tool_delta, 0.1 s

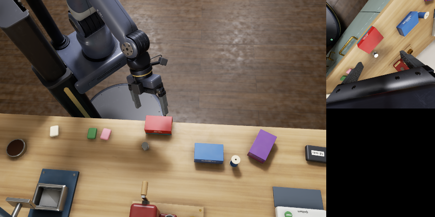R -107 784 417, 12 86 -50, 82 -37 -44, 110. Camera 934, -7 88 46, 100 8 0

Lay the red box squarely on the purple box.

R521498522506490469500
